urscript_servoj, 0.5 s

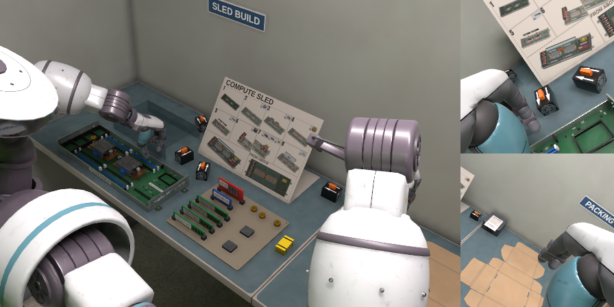R joints 2 81 62 119 90 -103 21, 429 -545 531, 0 0 -100, 100 0 0, 119, tips 21 -14 152, 30 130 154, 6 130 155. L joints 112 68 -118 116 46 -49 68, 657 338 96, -1 0 -100, -100 0 1, 19, tips 21 -30 154, 23 -85 155, 9 -55 93. Torso joints 528. Base. Camera -206 -756 1133, 60 52 -60, 67 -75 2
servoj([0.0423, 1.4111, 1.0843, 2.0769, 1.5755, -1.7982, 0.3703]) # right
rq_move(0) # right
set_thumb([0.021, -0.014, 0.152]) # right
set_index([0.030, 0.130, 0.154]) # right
set_middle([0.006, 0.130, 0.155]) # right
servoj([1.9587, 1.1904, -2.0602, 2.0259, 0.7979, -0.8634, 1.1919]) # left
rq_move(214) # left
set_thumb([0.021, -0.030, 0.154]) # left
set_index([0.023, -0.085, 0.155]) # left
set_middle([0.009, -0.055, 0.093]) # left
set_torso([0.528])
set_base([0.000, 0.000, 0.0000])

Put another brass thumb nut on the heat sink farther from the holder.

servoj([0.0399, 1.4083, 1.0815, 2.0777, 1.5743, -1.7963, 0.3699]) # right
servoj([1.9057, 0.9548, -2.0066, 2.0092, 0.7539, -0.9886, 1.3958]) # left
set_thumb([0.022, -0.030, 0.154]) # left
set_index([0.022, -0.085, 0.155]) # left
set_torso([0.529])
set_base([0.000, 0.000, -0.0004])
